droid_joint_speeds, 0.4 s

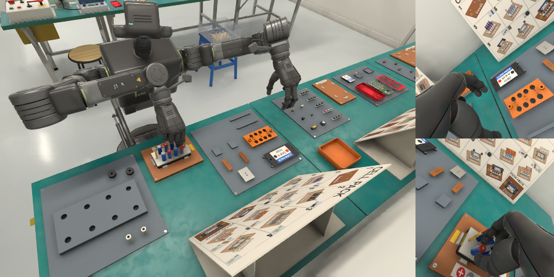R joints 138 26 -90 120 80 -91 93, 490 -30 58, 0 0 -100, 100 1 0, 9, tips 15 29 125, 16 64 125, 7 43 65, -10 42 58, -21 39 53. L joints 138 66 -80 103 86 -91 36, 553 339 148, 0 0 -100, -100 0 0, 73, tips 15 -3 124, 24 -91 125, 6 -91 125, -10 -41 66, -21 -39 60. Torso joints 73. Base. Camera 960 -217 639, -55 37 -75, 50 86 5

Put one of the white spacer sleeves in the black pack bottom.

[0.10, 0.13, 0.04, -0.19, 0.12, 0.01, -0.33, 0.90, 0.000, 0.000, 0.000, 0.000, 0.003, 0.002, -0.002, 0.005, 0.013, 0.000, -0.004, 0.010, 0.000, -0.001, 0.005, 0.00, 0.00, 0.00, 0.00, 0.00, 0.00, 0.00, 0.23, 0.000, 0.000, 0.000, 0.000, 0.000, 0.000, 0.000, 0.000, 0.000, 0.000, 0.000, 0.000, 0.000, 0.000, 0.000, 0.001, 0.000, 0.000, 0.000]
